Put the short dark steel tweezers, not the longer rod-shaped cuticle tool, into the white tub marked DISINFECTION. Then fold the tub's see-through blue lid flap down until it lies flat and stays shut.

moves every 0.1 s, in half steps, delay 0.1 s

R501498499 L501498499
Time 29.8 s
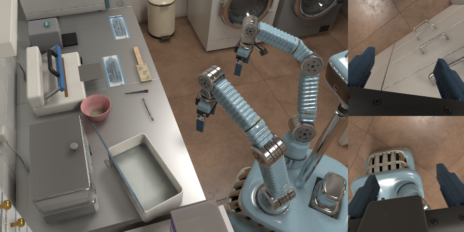C549 R586760558500600500547500588094e657736543 L538753469500600500453500412094e590736423

R501492499 L501492499
R501480499e499482501 L501480499e499482501
R501462499e500464500 L501462499e500464500
R501448499e497452500 L503448500e499452501
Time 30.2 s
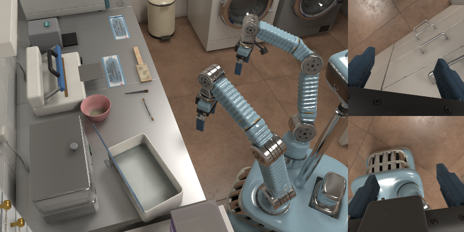C549 R586758558500600500547500588094e656735543 L538751469500600500453500412094e589735424

R501438499e493452499 L503438500e501452510
R500442500e494454500 L500442500e500452508
R501446501e497452500 L500446500e499452504
R503448500e499452501 L501448499e500452500
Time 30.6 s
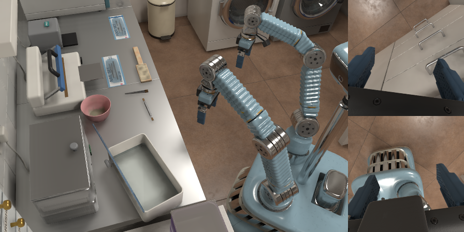C549 R586747558500600500547500588094e656726542 L538740469500600500453500412094e590725425

R501452499e503452500 L503452500e497454497
R501466499e506456500 L503466500e499456490
L501484499
hold
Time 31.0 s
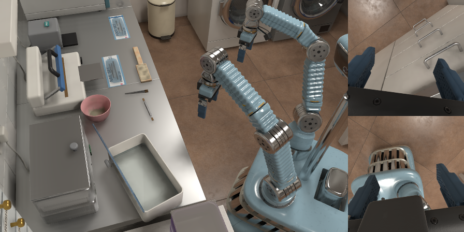C549 R586739558500600500547500588094e657715543 L538732469500600500453500412094e590715423

L501496499
hold
hold
L500496500501502501500
L490494501501514504500
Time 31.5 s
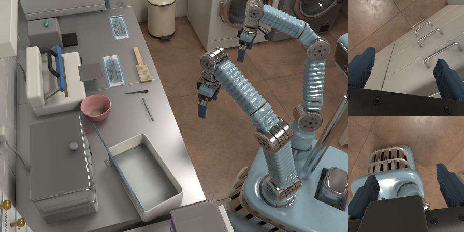C549 R586739558500600500547500588094e657715543 L538732469500600500453500412094e590715423

L477492506500530508500
L462492513500548514500
L451490518500562520500
L441486520497572523500
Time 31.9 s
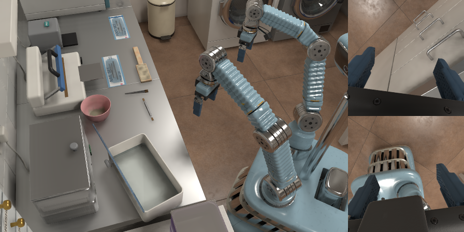C549 R586739558500600500547500588094e657715543 L534732470495600501438498422094e588715425

L436484521496576524496
L435486523492578525500
L434486521490580527489
L435484523486578528500
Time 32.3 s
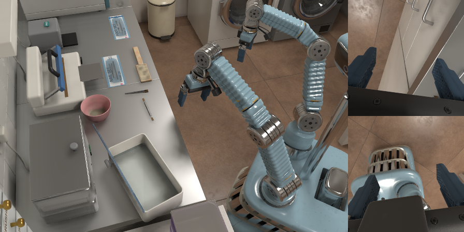C549 R586739558500600500547500588094e657715543 L521729474481598504409484463090e584717430

L434484521484578530490
L434484524480578531500
L434484521477576531490
L435484523475574531500
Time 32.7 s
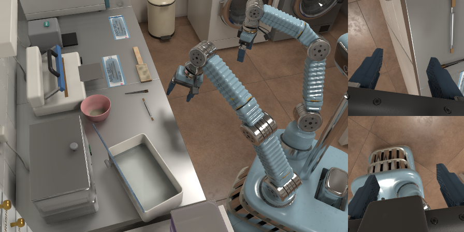C549 R586739558500600500547500588094e657715543 L508727479466594508408465516070e579720435

L435486523470572533491
L434486524467570533500
L434488524466570534490
L434490524463568534500
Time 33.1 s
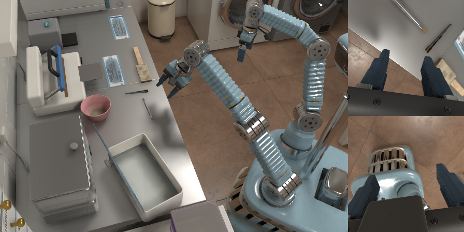C549 R586739558500600500547500588094e657715543 L495725483452587511436457564051e574724441

L434492521462566535494
L434498524459564535500
L436504521456560535500
L442512521459554533500
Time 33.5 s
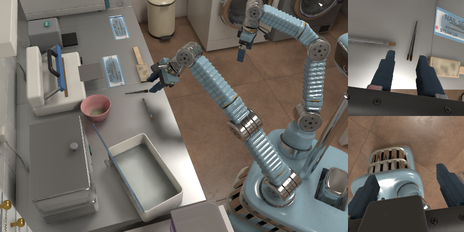C549 R586739558500600500547500588094e657715542 L482724488439578514482469593035e570727444

L451518518463546528500
L460524514472534523500
L473524513477524517500
L486516506487514510500
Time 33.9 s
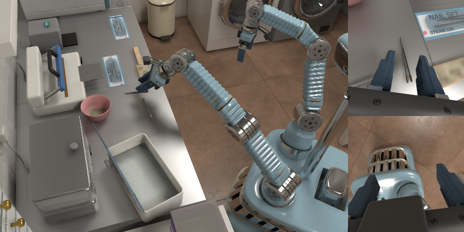C549 R586739558500600500547500588094e657715543 L471728492430569516516494598035e568728442

L496504501
L501496499501502501500
hold
hold
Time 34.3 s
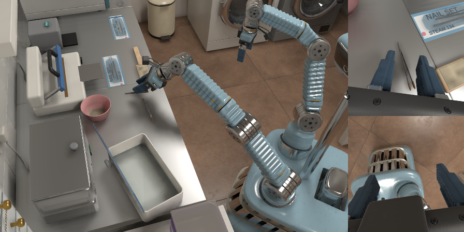C549 R586739558500600500547500588094e657715543 L469731493428567517523500597035e569727440

L500500500
L499502501
L496504501
L494504500
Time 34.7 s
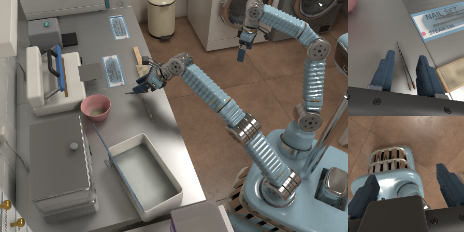C549 R586739558500600500547500588094e657715543 L469731493428567517523500597035e569727440

L494504500
L493504501
L493506501
L493506501
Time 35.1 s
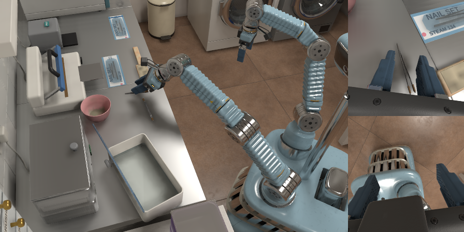C549 R586739558500600500547500588094e657715543 L467732493428567517523500597035e568728441

L494506500
L497506500
L499506499
L501506499
